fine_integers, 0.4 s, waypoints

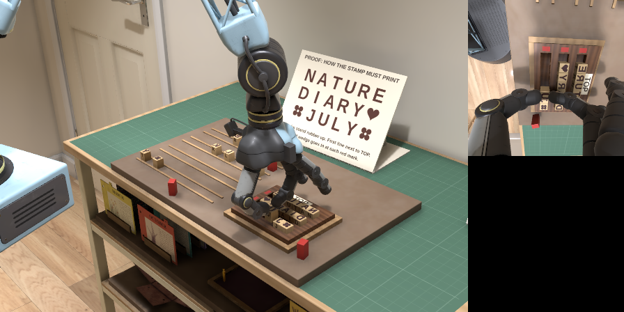R 429 -346 65, 3 -2 -100, 95 -30 4, 10, tips 0 -20 158, 30 112 166, 0 14 160, -30 113 166. Camera -443 -854 695, 74 49 -46, 53 -84 -5
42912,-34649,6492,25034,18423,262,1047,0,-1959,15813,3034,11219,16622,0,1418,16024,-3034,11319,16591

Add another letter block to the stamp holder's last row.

42836,-34774,6047,25026,18414,239,0,0,-1812,15753,3034,11226,16615,0,1127,15899,-3034,11285,16615
